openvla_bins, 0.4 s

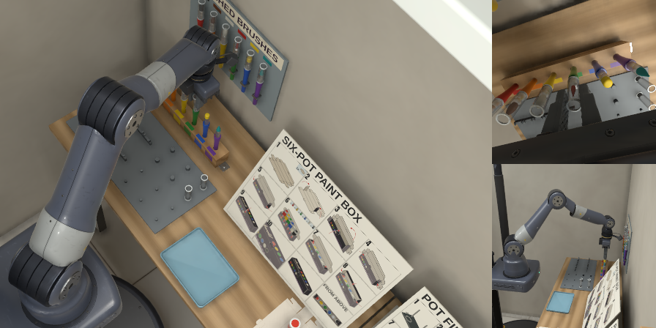R -124 -160 1576, -11 44 89, 64 72 -28, 17. Base. Camera 1509, 11 -44 -89

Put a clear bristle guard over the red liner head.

127 130 131 128 128 128 33 128 128 128
